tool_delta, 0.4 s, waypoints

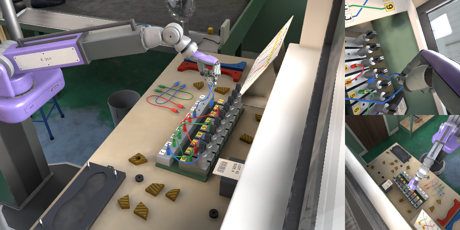R 112 724 1118, 13 91 -39, 99 -10 8, 0, tips 18 50 121, 16 59 122, 6 33 78, -8 29 64, -17 31 57. Base. Camera 962, -3 61 79, 100 4 0

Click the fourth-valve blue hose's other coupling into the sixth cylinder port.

R503494495500501500500t505541467i509457474m501499496r499500499l501500501 B500500500
